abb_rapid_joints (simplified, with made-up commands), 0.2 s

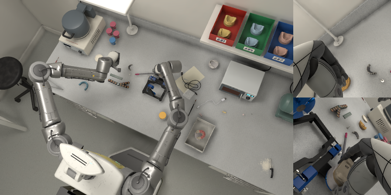R joints 76 21 -67 50 104 -62 -70, 780 -9 51, 20 -4 -98, -18 98 -8, 51, tips 13 15 134, 25 81 135, 7 84 135, -11 78 131. L joints 100 65 -115 113 52 -56 96, 694 272 167, -1 9 -100, -98 -19 0, 0, tips 22 -48 87, 19 -52 134, 6 -47 80, -11 -43 71. Torso joints 751. Base. Camera 211 -364 1599, 23 23 -95, 43 -90 -12
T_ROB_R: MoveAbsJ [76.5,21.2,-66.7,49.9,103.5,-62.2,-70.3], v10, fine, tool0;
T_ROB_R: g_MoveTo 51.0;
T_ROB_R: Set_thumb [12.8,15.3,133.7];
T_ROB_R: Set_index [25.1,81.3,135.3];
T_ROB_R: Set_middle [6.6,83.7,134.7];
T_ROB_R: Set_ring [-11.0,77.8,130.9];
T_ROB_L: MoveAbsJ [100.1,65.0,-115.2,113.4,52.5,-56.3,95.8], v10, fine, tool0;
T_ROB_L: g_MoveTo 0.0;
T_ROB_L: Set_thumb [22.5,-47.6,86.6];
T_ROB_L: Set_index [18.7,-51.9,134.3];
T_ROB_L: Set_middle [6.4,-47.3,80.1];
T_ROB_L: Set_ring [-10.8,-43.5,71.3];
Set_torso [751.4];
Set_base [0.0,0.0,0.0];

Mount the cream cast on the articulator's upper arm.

T_ROB_R: MoveAbsJ [76.3,19.0,-66.2,45.0,103.6,-62.8,-73.2], v100, fine, tool0;
T_ROB_R: g_MoveTo 36.5;
T_ROB_R: Set_thumb [16.3,59.7,120.7];
T_ROB_R: Set_index [22.9,56.9,129.5];
T_ROB_R: Set_middle [6.6,70.2,132.0];
T_ROB_R: Set_ring [-11.3,72.3,129.6];
T_ROB_L: MoveAbsJ [100.0,64.6,-115.2,112.7,52.9,-56.0,95.4], v20, fine, tool0;
T_ROB_L: Set_thumb [22.7,-47.6,86.5];
T_ROB_L: Set_index [18.7,-52.0,134.3];
T_ROB_L: Set_middle [6.4,-47.0,80.5];
T_ROB_L: Set_ring [-10.8,-43.5,71.2];
Set_base [-0.1,0.0,0.0];
